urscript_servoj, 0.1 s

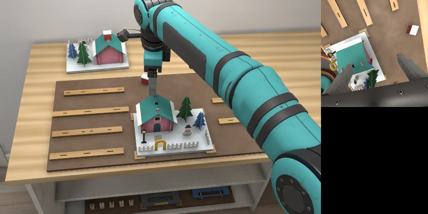R joints -37 12 86 0 82 118, 632 435 153, 0 0 -100, 99 16 0, 95. Camera -108 299 841, 67 10 -73, 18 -98 3
servoj([-0.6515, 0.2058, 1.5069, -0.0026, 1.4280, 2.0665])
rq_move(36)

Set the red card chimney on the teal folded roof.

servoj([-0.6287, 0.2997, 1.4024, -0.0007, 1.4315, 2.2440])
